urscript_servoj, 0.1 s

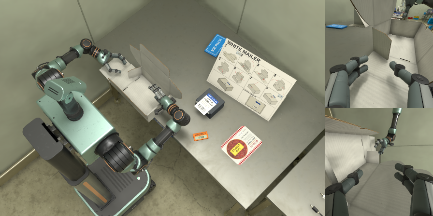R joints 6 -4 104 68 -93 -70, 457 5 969, 7 95 -31, 2 31 95, 72, tips 0 -45 145, 12 44 147, -12 44 147. L joints -5 42 79 115 -71 -8, 461 312 853, 37 -86 -36, -92 -39 0, 48, tips 0 33 145, 12 -32 147, -12 -32 146. Torso joints 728. Base. Camera -24 -678 2672, 24 32 -92, 74 -67 -4
servoj([0.1042, -0.0714, 1.8171, 1.1813, -1.6308, -1.2288]) # right
rq_move(110) # right
set_thumb([0.000, -0.045, 0.145]) # right
set_index([0.012, 0.044, 0.147]) # right
set_middle([-0.012, 0.044, 0.147]) # right
servoj([-0.0954, 0.7271, 1.3754, 2.0036, -1.2328, -0.1397]) # left
rq_move(159) # left
set_thumb([0.000, 0.033, 0.145]) # left
set_index([0.012, -0.032, 0.147]) # left
set_middle([-0.012, -0.032, 0.146]) # left
set_torso([0.728])
set_base([0.000, 0.000, 0.0000])

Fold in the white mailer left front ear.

servoj([0.0997, -0.0679, 1.7983, 1.1830, -1.6213, -1.2503]) # right
set_thumb([0.000, -0.046, 0.146]) # right
set_index([0.012, 0.044, 0.146]) # right
set_middle([-0.012, 0.044, 0.146]) # right
servoj([-0.1408, 0.7557, 1.3746, 2.0726, -1.2642, -0.1991]) # left
rq_move(158) # left
set_base([0.000, 0.000, -0.0004])
